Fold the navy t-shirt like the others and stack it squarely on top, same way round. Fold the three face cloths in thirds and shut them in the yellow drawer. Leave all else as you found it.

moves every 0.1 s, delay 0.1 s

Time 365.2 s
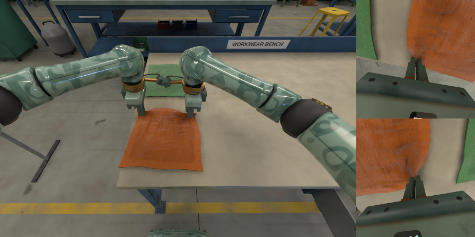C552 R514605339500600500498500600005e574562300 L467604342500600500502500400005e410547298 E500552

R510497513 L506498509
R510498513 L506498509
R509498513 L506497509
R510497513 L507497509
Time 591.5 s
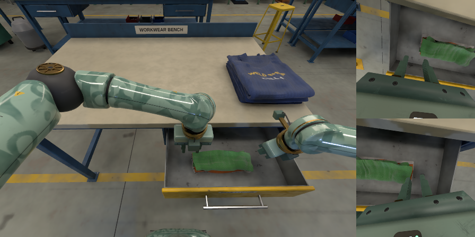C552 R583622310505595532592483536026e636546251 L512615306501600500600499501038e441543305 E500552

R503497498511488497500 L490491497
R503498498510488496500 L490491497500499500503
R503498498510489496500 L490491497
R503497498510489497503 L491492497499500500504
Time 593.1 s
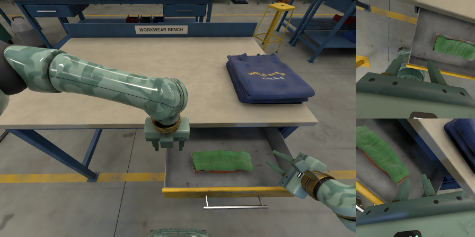C552 R584619299480559578545435561032e640538227 L493601302500600499600500502064e422531303 E500552

R492498482510489496500 L486494497
R492498482511489497500 L486493497
R492498482511488497500 L486493496
R492498482510488496500 L486494496500500500505e487499495
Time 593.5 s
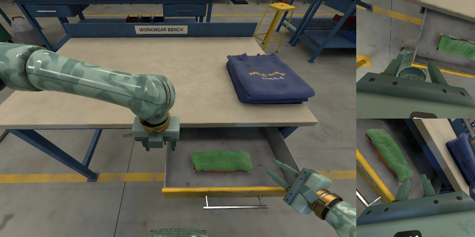C552 R580619291470549582531424557032e640537225 L487598300500600500600500502067e415529301 E500552

R492499481510488496500 L486494497e485499494
R491499481510488497500 L486493497500500500503e487497494
R491499481511488497500 L487493496
R492499481511489496500 L487494496499500501503
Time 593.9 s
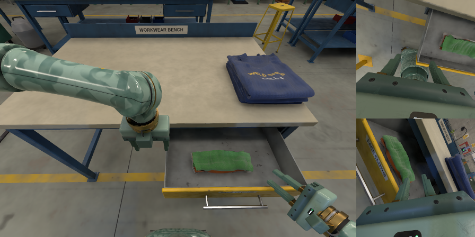C552 R576618283457538582517414549032e640538225 L481595299501600500600499501075e409528299 E500552

R492498481510489496500 L486493497
R492499480510488497500 L485493496500500500500
R491499480510488497500 L486493496
R491501481509490496500 L487494497
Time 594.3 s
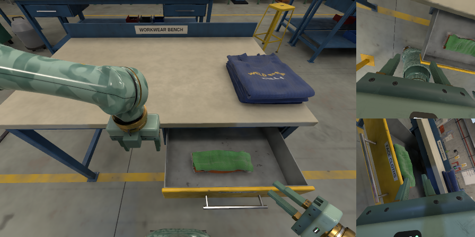C552 R573618274444528578504407537032e640540226 L475592297500600500600500501078e403526295 E500552

R489510486501498495500 L492496498
R485519491494506495500 L497498499500500500503
R483524492491510494500
R483525492490511494500
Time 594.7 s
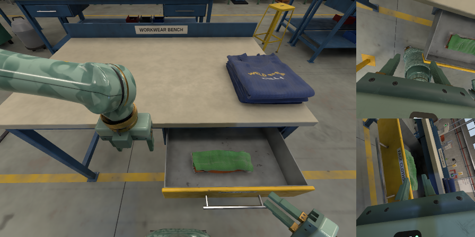C552 R568622269445531578498407536032e640545229 L472591297500600500600500501078e401525294 E500552

R483525491489511494500
R483525491489511494500
R483525491489511493500
R483525491489511493500
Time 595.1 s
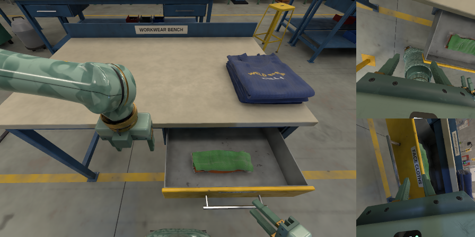C552 R561633265462547580497413550032e636561235 L472591297500600500600500501081e401525294 E500552

R484524491490511494500
R485522490490510494500
R490513493493506496500
hold
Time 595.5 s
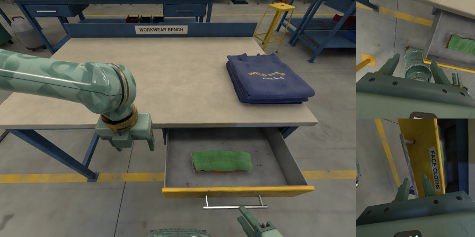C552 R553644261481563576498423564032e626579237 L472591297500600500600500501081e401525294 E500552

R500501499
hold
R500500501
R499503505
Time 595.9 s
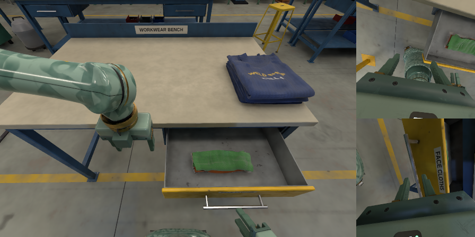C552 R552645261482564575498423564032e626579237 L472591297500600500600500501081e401525294 E500552

R499507509
R498508510
R497508510
R497508510500500501500
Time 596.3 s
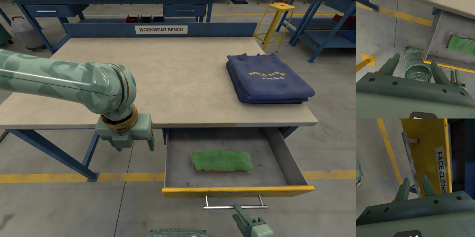C552 R552648265482563575498423564032e625581239 L472591297500600500600500501081e401525294 E500552

R498508510
R498509510
R498508509
R499504505
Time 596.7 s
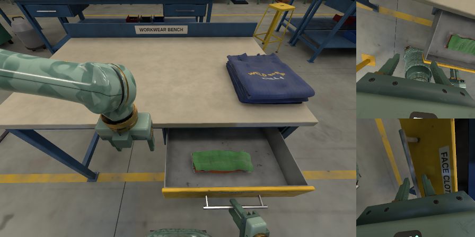C552 R551652269481563575499423564032e624582241 L472591297500600500600500501081e401525294 E500552

R500501502
R500500500
R500500499500500500490
R500499499
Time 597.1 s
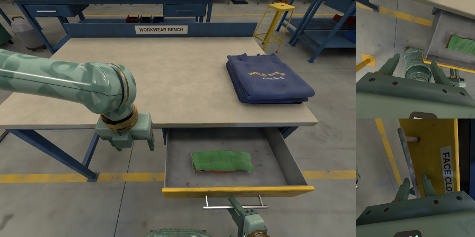C552 R551653270481563575499423564022e623582241 L472591297500600500600500501081e401525294 E500552

hold
hold
R500500500500500500489
hold
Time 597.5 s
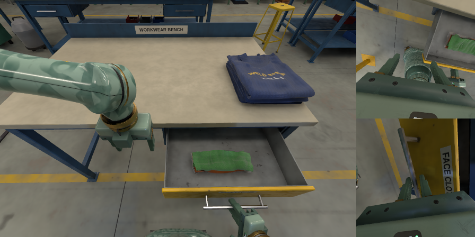C552 R551653270481564575499424565012e623582241 L472591297500600500600500501081e401525294 E500552

hold
R500499501501500500494
R500499501501500500494
R500499501501501500494
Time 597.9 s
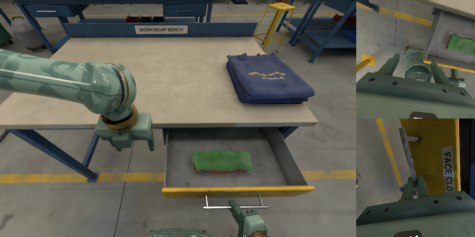C552 R551653270481563575498423564011e623582241 L472591297500600500600500501081e401525294 E500552

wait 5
R500499502
R500499503
R500498506
R500498509501501501500
R500498514
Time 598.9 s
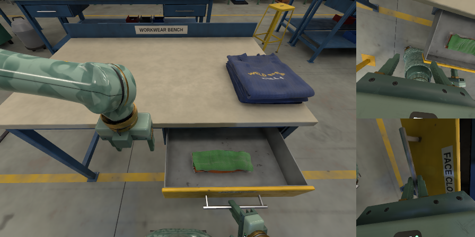C552 R551653270481564574498424565011e623582242 L472591297500600500600500501081e401525294 E500552

R500498519
R499498522
R499498523
R499498525
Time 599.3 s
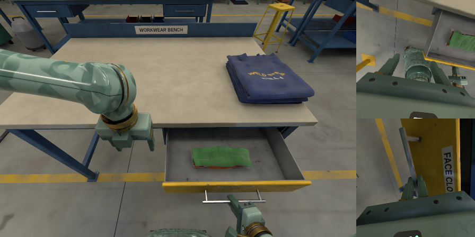C552 R550653276481565574498424565011e623581244 L472591297500600500600500501081e401525294 E500552

R499498527
R499498529
R499498530502501501500
R499498530
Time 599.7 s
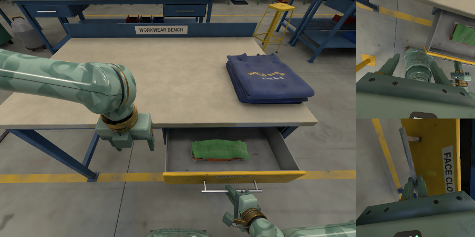C552 R550653286481565574498425566011e623580248 L472591297500600500600500501081e401525294 E500552

R499498530502500501500
R499498530
R498498529
R498498529
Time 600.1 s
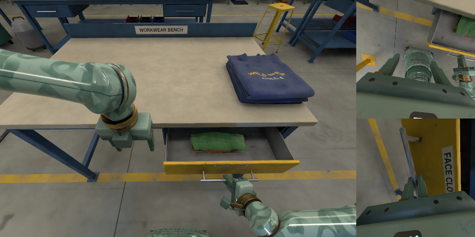C552 R550653296481565574498425566011e622579252 L472591297500600500600500501081e401525294 E500552

R498498529
R498498530
R498498529
R498498528
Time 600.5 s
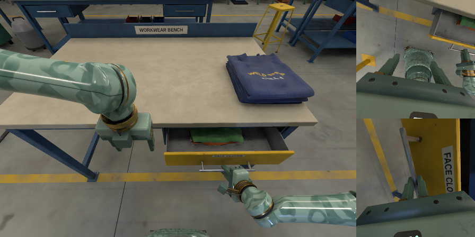C552 R550653306481565574498425566011e621578256 L472591297500600500600500501081e401525294 E500552

R498498526
R498498525
R498498524
R498498522
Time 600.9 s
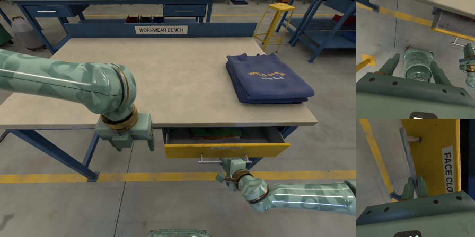C552 R550653313481565574498425566011e620578259 L472591297500600500600500501081e401525294 E500552

R498498520
R498498518
R498498517502500500500
R498498516
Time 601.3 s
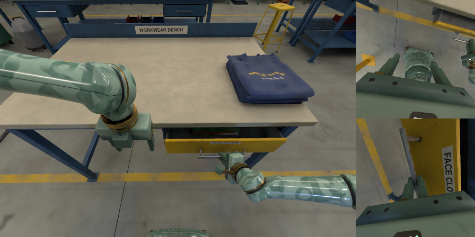C552 R550653319481565574498425566011e619577262 L472591297500600500600500501081e401525294 E500552

R498498514
R498498512
hold
hold
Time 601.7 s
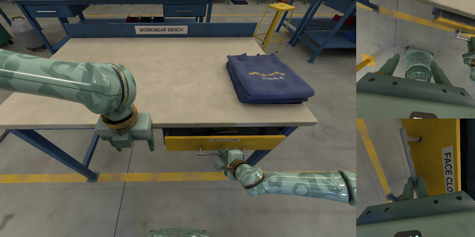C552 R550653322481565574498425566011e618577263 L472591297500600500600500501081e401525294 E500552

hold
R498498507
R498498509
R498498511
R498498512
R498498511
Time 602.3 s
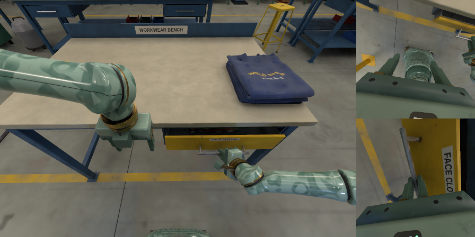C552 R550653323481565574498425566011e618577264 L472591297500600500600500501081e401525294 E500552

R498498511
R498498511
R498498511
R498498511
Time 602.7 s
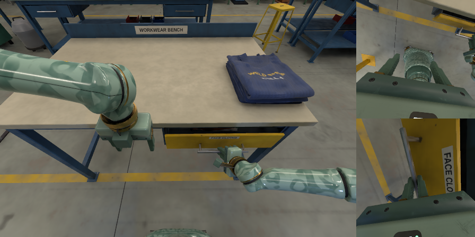C552 R550653325481565574498425566011e617577265 L472591297500600500600500501081e401525294 E500552

R497498511
R497498510
R497498510
R498498510
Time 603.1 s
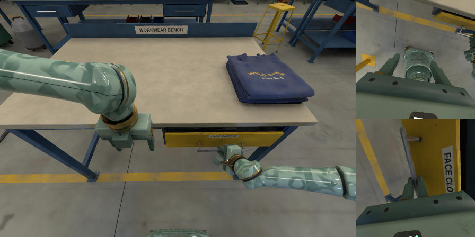C552 R550653327481565574498425566011e617577265 L472591297500600500600500501081e401525294 E500552

R498498509
R498498508
R497498508
R497498509
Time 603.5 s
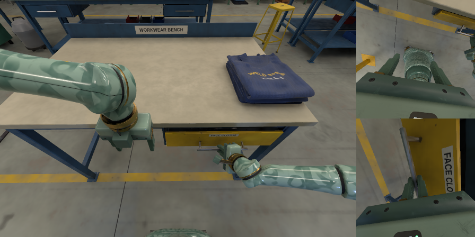C552 R550653328481565574498425566011e617577266 L472591297500600500600500501081e401525294 E500552

R497498509
R498498509
R498498509
R498498510
R497498511
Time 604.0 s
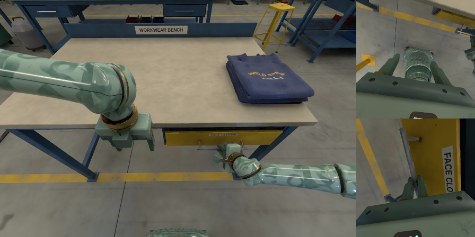C552 R550653329481565573498425566011e617577266 L472591297500600500600500501081e401525294 E500552

R497498512
R500500501500500500500
hold
hold
R499500501
